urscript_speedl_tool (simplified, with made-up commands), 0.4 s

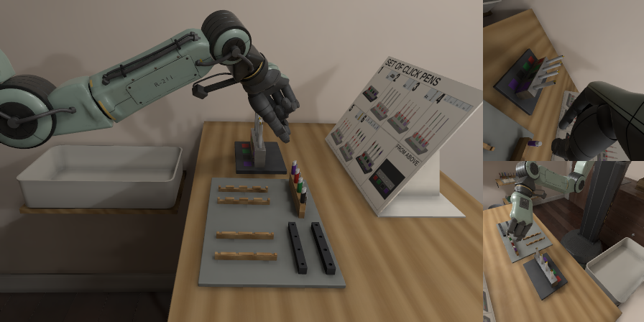R 104 265 706, 52 85 -8, 21 -3 98, 8, tips 19 36 149, 21 75 150, 7 52 89, -14 49 80. Camera 1225, 1 43 90, 100 -3 0

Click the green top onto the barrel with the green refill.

speedl(in_tool([-0.029, -0.102, 0.039, -0.13, 0.24, -0.15]), a=5)
rq_move(239)
set_thumb([0.000, 0.000, 0.000])
set_index([0.000, 0.003, 0.001])
set_middle([-0.001, 0.000, 0.002])
set_ring([0.000, -0.003, 0.000])
